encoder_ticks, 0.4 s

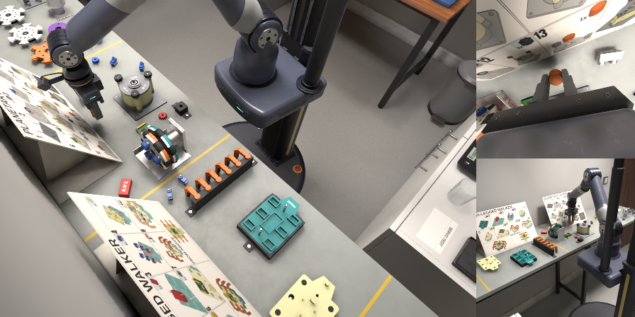R joints 11 47 74 0 58 -15, 569 -98 926, 0 -1 -100, 7 -100 1, 27. Torso joints 528. Base. Camera 627 627 1669, -35 -41 -84, -81 58 6
2171,2586,2893,2044,2712,1881,27,528,0,0,2048

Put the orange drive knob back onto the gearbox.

2173,2540,2882,2044,2770,1878,0,528,0,0,2048
